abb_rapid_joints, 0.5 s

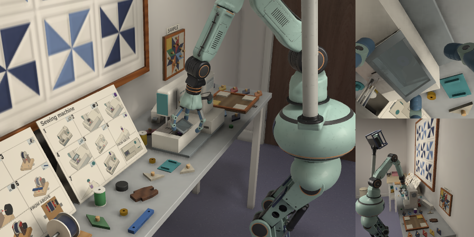R joints -36 31 118 -32 20 -53, 373 250 106, 17 -2 -98, -46 88 -10, 95, tips 0 -61 147, 41 24 146, -50 31 147. Torso joints 285. Base. Camera -307 1695 817, 41 -82 -39, -89 -45 0
MoveAbsJ [-35.8,30.6,118.3,-32.4,20.5,-52.8], vmax, fine, tool0;
g_MoveTo 95.0;
Set_thumb [0.0,-60.7,146.6];
Set_index [41.2,23.7,146.5];
Set_middle [-49.6,30.6,146.7];
Set_torso [284.9];
Set_base [0.0,0.0,0.0];

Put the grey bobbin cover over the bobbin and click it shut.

MoveAbsJ [-35.4,32.5,116.9,-37.1,19.5,-48.2], vmax, fine, tool0;
g_MoveTo 72.8;
Set_thumb [0.0,-49.7,146.7];
Set_index [35.1,19.5,145.8];
Set_middle [-38.4,17.8,145.5];
